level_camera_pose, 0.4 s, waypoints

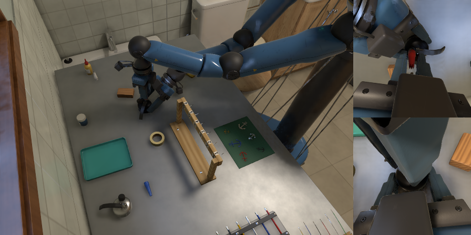R -114 811 665, -68 58 -46, -56 0 83, 59. L -113 747 670, 0 100 0, -31 0 -95, 22. Base. Camera 831, 1 81 59, 100 -2 0
R472703416432558454444500583059 L472687418500600500469500405022 B500500500

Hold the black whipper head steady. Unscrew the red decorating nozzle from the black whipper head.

R472703416432558454444500583049 L472687418500600500413500450022
